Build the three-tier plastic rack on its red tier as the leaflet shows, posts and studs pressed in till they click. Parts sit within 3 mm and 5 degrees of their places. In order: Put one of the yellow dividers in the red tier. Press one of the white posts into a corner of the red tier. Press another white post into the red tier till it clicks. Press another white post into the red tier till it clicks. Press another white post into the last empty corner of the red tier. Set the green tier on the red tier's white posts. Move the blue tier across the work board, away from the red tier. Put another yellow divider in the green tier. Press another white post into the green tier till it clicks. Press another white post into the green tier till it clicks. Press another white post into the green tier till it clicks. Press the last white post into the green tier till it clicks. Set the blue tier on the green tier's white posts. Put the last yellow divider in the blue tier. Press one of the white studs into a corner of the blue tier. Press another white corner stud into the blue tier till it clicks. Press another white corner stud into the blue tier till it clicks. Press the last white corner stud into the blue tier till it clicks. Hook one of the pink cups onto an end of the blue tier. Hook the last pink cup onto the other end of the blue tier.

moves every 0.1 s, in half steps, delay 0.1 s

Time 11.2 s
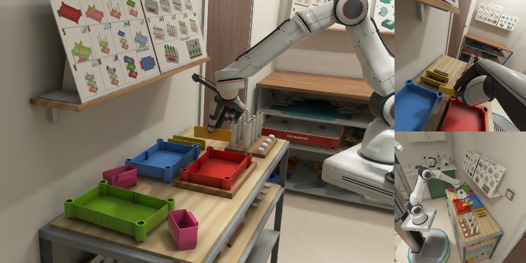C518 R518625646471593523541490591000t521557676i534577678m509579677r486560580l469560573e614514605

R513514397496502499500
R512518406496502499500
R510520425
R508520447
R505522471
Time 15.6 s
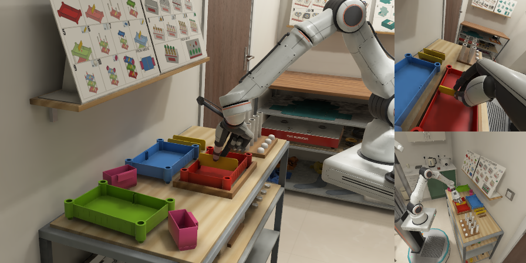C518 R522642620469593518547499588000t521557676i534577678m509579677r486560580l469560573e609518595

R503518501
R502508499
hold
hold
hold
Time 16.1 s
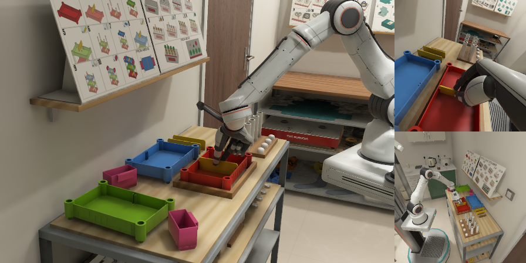C518 R522645620469593518547499588000t522557676i534577678m509580678r486560580l469560573e607520594

hold
Rt501504499i500497499m500498500
Rt501500500i500499500m500499500
Rt500499500i500501500m500501500
R501498502t500499500i499502500m500502500
R501496502t500498500i500503500m500503500
R503494501t500497500i500503500m500503500
R503484501t500491500i500509500m500508500r500500504l501497503
R503472501t500486500i500514500m500513500r500498505l500498504
R508458512499494498500t500487500r500496506l501497507
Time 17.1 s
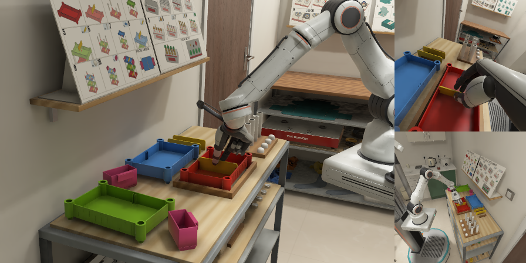C518 R522644620469593518547499588010t521552676i534582678m509585678r486560580l469559573e608519594

R516452529498488494500m500505500r500498508l501499504
R527448550495480491500m500501500r500500506l500500502
R534448567496472489500r500501505l500500502
R537452574498468486500t500499500r500500503l500500502
R537460574496470482500r500500503l501500502
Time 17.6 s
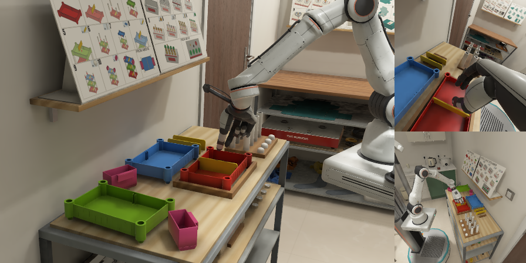C518 R528631630473596511533499594034t521539676i534594679m509595678r486558591l469557580e621510601

R538466580498470480500l501500502
R540474584500470481500r500500501l500500502
R542478585501470485500
R544478585502468487500l500499502
R544476585503466489500
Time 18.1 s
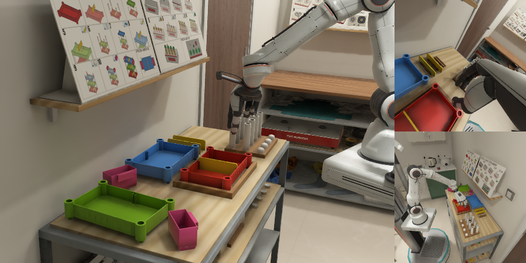C518 R539623652488599502503498600034t521539676i534594679m509595678r486558594l469557583e637504609

R544478583503466491500l501499501
R542480579506468492500
R537484570506472494500
R531492557504478494500
R522502541503484497500
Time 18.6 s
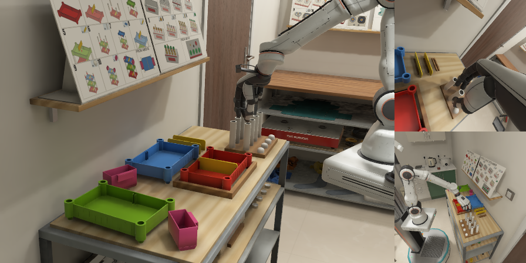C518 R551618673497600502471497596034t521539676i534594679m509595678r486557594l470555584e650501611

R511510522
R506514506502498499500
R503510501
hold
R502500499
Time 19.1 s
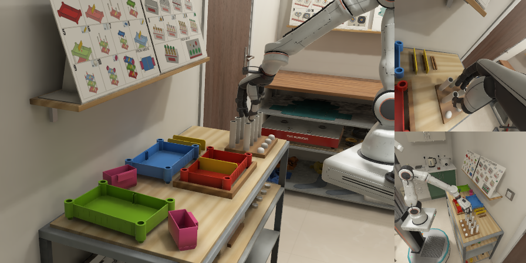C518 R554620679499600503463497593034t521539676i534594679m509595678r486557594l470555584e650501612

hold
hold
hold
hold
R503508501
R505520503501500502500
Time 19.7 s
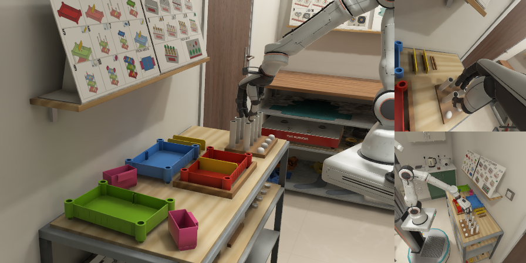C518 R554621679499600503464497593034t521539676i534594679m509595678r486557594l470555584e650501612

R507534502
R505538503
R504532501
R502522499
R502508499
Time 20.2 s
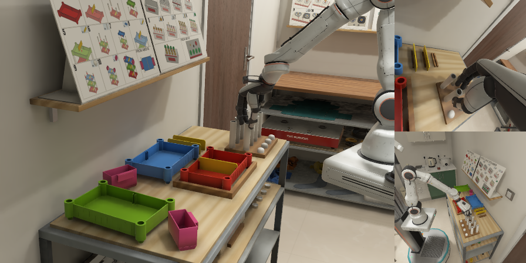C518 R554629680498600503464497593034t521538676i534594679m509595678r486557594l470555584e645502614

hold
R503498501
hold
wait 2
Rt500504500i500493499m500495500
hold
